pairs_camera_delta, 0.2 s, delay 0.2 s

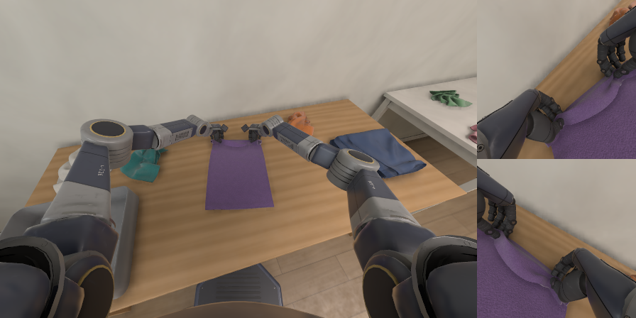R 71 -97 844, -15 59 79, -16 -80 57, 1, tips 17 45 120, 20 61 126, 4 60 125, -13 55 122, -28 57 109. L -100 -97 846, 15 60 79, -17 80 -57, 0, tips 20 -44 121, 24 -60 125, 4 -59 125, -13 -55 122, -27 -57 109. Base. Head 0 52. Camera 1425, 0 -62 -79

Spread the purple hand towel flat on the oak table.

R: position x=+4 y=-7 z=-19 rotation rx=+5.9 ry=+0.1 rz=+1.4 grip=-1 thumb thumb_x=+2 thumb_y=+25 thumb_z=-13 index index_x=+0 index_y=-22 index_z=-9 middle middle_x=+0 middle_y=-12 middle_z=-5 ring ring_x=+0 ring_y=-2 ring_z=+0 little little_x=+0 little_y=-1 little_z=+0 | L: position x=-2 y=-7 z=-20 rotation rx=+5.9 ry=+0.0 rz=-1.1 grip=-1 thumb thumb_x=+0 thumb_y=-27 thumb_z=-14 index index_x=-4 index_y=+21 index_z=-9 middle middle_x=+0 middle_y=+10 middle_z=-5 ring ring_x=+0 ring_y=+2 ring_z=+0 little little_x=+0 little_y=+2 little_z=+0 | base forward=+0 left=+0 turn_left=+0.0 | head pan=+0.1 tilt=+0.0
